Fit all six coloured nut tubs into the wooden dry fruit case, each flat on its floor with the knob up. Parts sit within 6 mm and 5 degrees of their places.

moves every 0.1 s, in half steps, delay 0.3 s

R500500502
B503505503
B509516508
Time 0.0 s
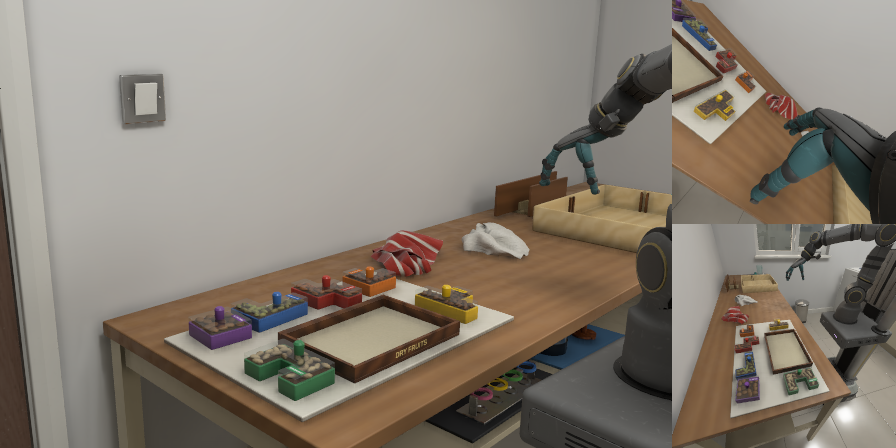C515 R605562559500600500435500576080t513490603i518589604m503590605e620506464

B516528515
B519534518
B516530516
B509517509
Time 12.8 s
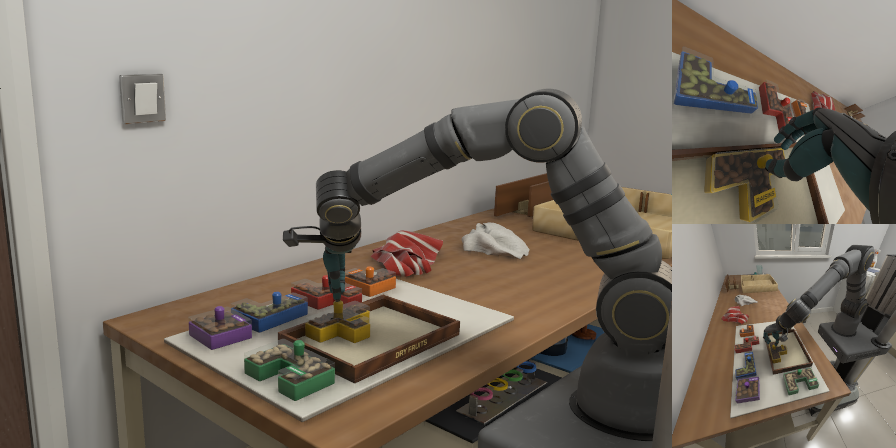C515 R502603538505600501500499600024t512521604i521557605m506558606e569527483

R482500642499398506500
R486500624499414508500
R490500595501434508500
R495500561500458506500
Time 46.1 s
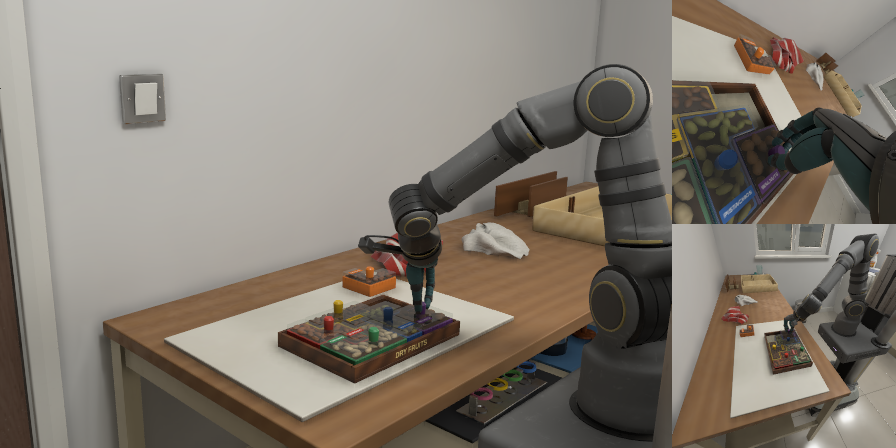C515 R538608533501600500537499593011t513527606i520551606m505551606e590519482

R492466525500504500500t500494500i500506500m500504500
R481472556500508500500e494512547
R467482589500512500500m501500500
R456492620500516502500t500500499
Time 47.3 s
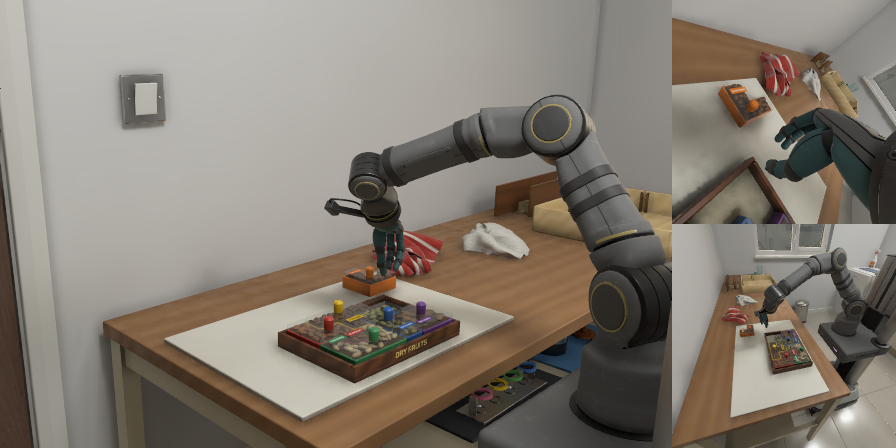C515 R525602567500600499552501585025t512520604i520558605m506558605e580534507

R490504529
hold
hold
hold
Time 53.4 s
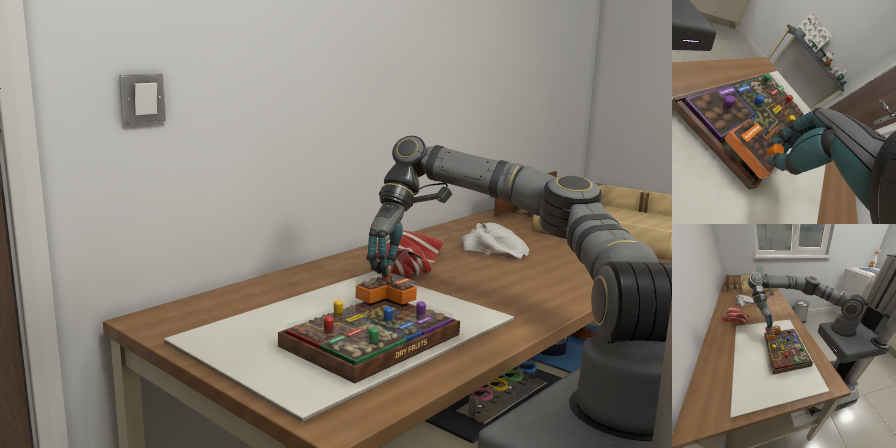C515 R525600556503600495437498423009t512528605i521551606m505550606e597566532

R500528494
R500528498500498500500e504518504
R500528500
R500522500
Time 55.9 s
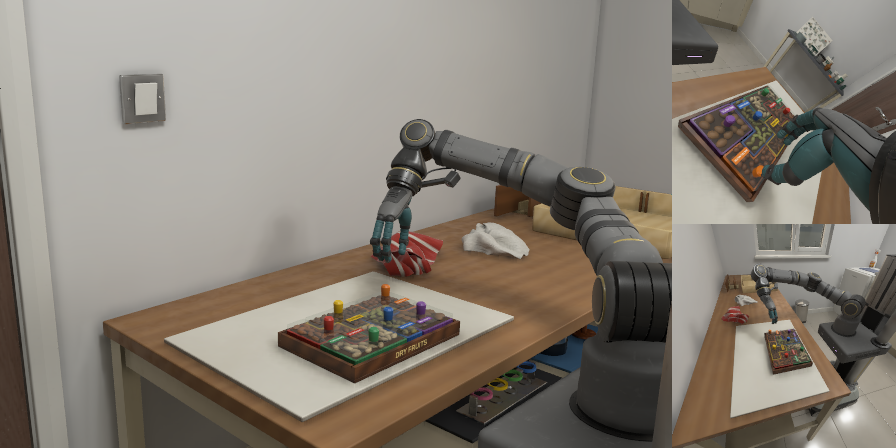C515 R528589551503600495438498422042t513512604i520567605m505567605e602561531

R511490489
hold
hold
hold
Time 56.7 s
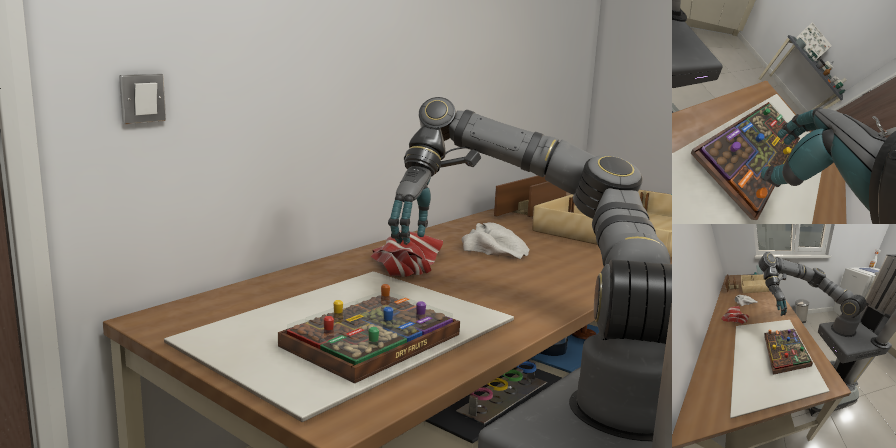C515 R535581544503600495438498422045t513511604i520568605m505568605e610557529

hold
hold
hold
hold
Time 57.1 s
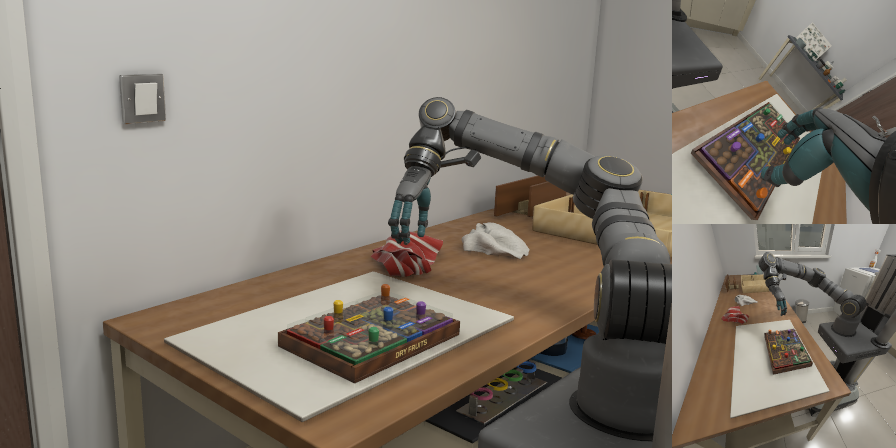C515 R535581544503600495438498422045t513511604i520568605m505568605e610557529

hold
hold
hold
hold
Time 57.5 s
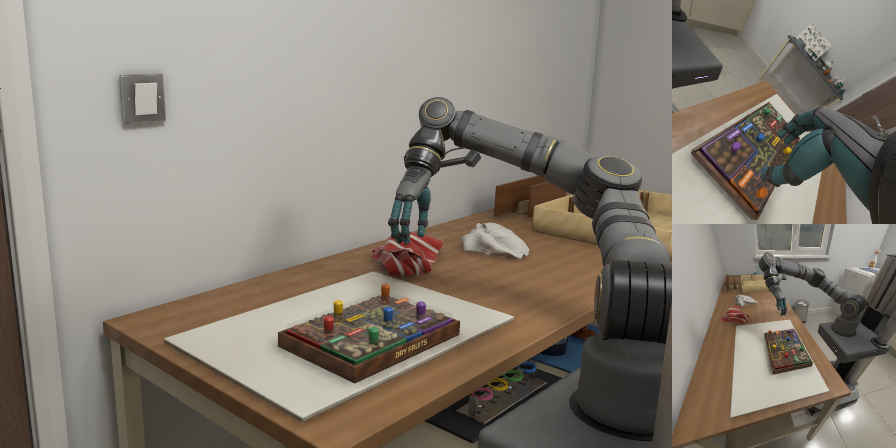C515 R535581544503600495438498422045t513511604i520568605m505568605e610557529

done
